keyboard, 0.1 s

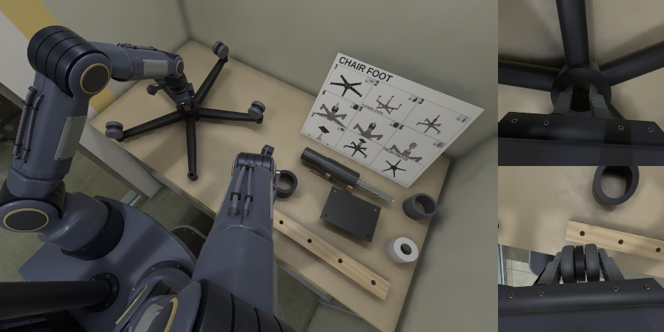R 1 602 198, 0 100 9, 95 3 -30, 54. L -254 680 603, -2 99 14, -26 -14 96, 27. Base. Camera 743, -2 89 45, 100 2 0

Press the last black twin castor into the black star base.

R> a20 w12 q1 x10 L> z8
